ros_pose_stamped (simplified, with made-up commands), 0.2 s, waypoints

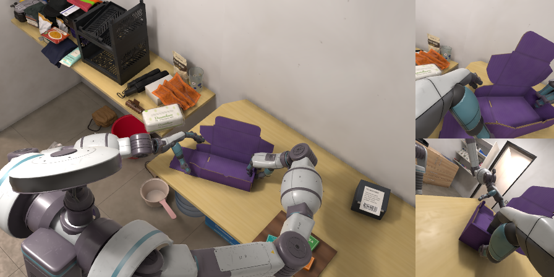R 732 -173 937, -1 27 -96, -26 93 26, 0, tips 22 43 153, 25 69 153, 9 57 76. L 661 75 949, 22 -73 -64, -96 -29 0, 119, tips 21 24 146, 30 -142 147, 5 -141 148. Base. Camera -294 -599 2486, 53 34 -77, 57 -82 3
right_pose: {position: {x: 0.7320, y: -0.1732, z: 0.9366}, orientation: {x: -0.130, y: 0.982, z: 0.134, w: 0.011}}
right_gripper: {position: 0.0000}
right_thumb: {thumb_x: 0.0216, thumb_y: 0.0429, thumb_z: 0.1526}
right_index: {index_x: 0.0248, index_y: 0.0685, index_z: 0.1531}
right_middle: {middle_x: 0.0091, middle_y: 0.0573, middle_z: 0.0760}
left_pose: {position: {x: 0.6610, y: 0.0752, z: 0.9493}, orientation: {x: 0.727, y: -0.540, z: 0.340, w: 0.252}}
left_gripper: {position: 0.1190}
left_thumb: {thumb_x: 0.0210, thumb_y: 0.0243, thumb_z: 0.1461}
left_index: {index_x: 0.0302, index_y: -0.1416, index_z: 0.1467}
left_middle: {middle_x: 0.0054, middle_y: -0.1412, middle_z: 0.1482}
base: {forward: 0.0000, left: 0.0000, turn_left: 0.000}

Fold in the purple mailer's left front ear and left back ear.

right_pose: {position: {x: 0.7303, y: -0.1730, z: 0.9127}, orientation: {x: -0.129, y: 0.983, z: 0.132, w: -0.001}}
right_thumb: {thumb_x: 0.0217, thumb_y: 0.0514, thumb_z: 0.1502}
right_index: {index_x: 0.0256, index_y: 0.0636, index_z: 0.1523}
right_middle: {middle_x: 0.0090, middle_y: 0.0556, middle_z: 0.0780}
left_pose: {position: {x: 0.6647, y: 0.0731, z: 0.9469}, orientation: {x: 0.731, y: -0.543, z: 0.331, w: 0.246}}
left_gripper: {position: 0.1186}
left_thumb: {thumb_x: 0.0211, thumb_y: 0.0146, thumb_z: 0.1514}
left_index: {index_x: 0.0301, index_y: -0.1310, index_z: 0.1527}
left_middle: {middle_x: 0.0054, middle_y: -0.1306, middle_z: 0.1537}
base: {forward: 0.0000, left: -0.0001, turn_left: 0.000}
